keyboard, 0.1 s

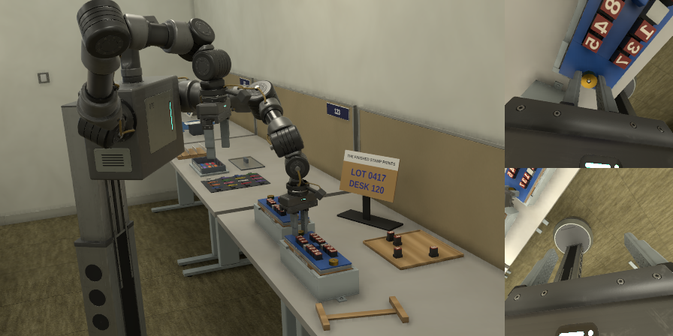R -105 322 1426, 0 100 0, -24 0 -97, 110. L 104 649 1665, 0 100 0, -83 0 -55, 24. Base. Camera 750, -2 26 97, 100 6 0

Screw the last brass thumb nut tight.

L> e10 x10
